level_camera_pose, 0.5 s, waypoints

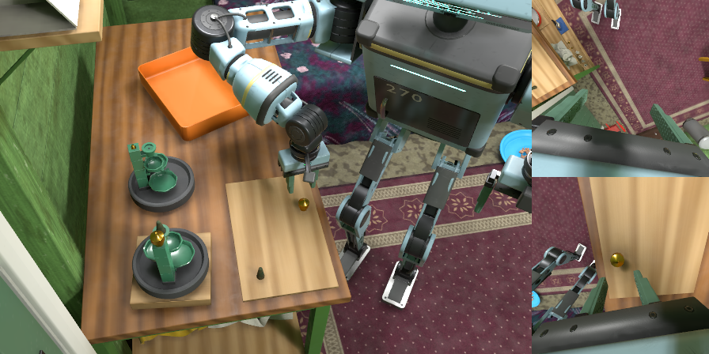R 88 1004 798, 0 100 0, -95 0 -30, 46. L 438 755 523, 0 100 0, 85 0 -52, 110. Base. Camera 1880, 0 77 63, 100 0 0
R522751450500600500405500470046 L609689381500600500585500448110 B500500500

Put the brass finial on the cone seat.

R524761444500600500405500470046
